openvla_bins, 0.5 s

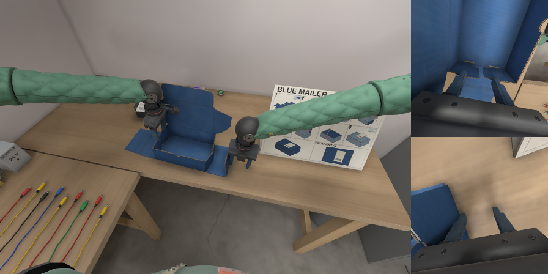R 146 113 764, 0 67 74, 95 22 -20, 59. L -198 -18 784, -1 67 74, -30 70 -64, 56. Base. Head 2 48. Camera 658, 0 -67 -75

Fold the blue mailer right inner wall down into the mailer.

116 108 102 131 122 133 139 128 128 128 128 128 128 140 128 128 128 128 128
